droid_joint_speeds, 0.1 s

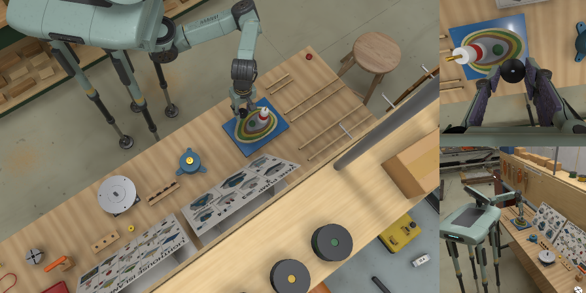R joints -24 107 61 105 69 104 -35, 598 -248 193, 9 -12 -99, -81 -59 0, 40. Torso joints 605. Base. Camera 594 -808 1412, -4 31 -95, 98 17 1

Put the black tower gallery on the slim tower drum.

[-0.21, 0.25, 0.05, -0.48, -0.20, 0.06, 0.85, 0.75, -0.018, 0.000, 0.000, 0.00]
